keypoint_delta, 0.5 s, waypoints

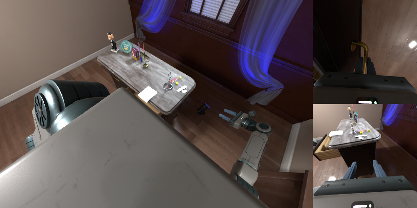R 471 673 324, -55 43 72, 80 0 60, 50. L -291 902 374, -1 90 44, -66 32 -68, 10. Camera 1614, 0 86 51, 100 0 0

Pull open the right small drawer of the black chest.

R499500499500500500500500500 L504495500472505479491503501
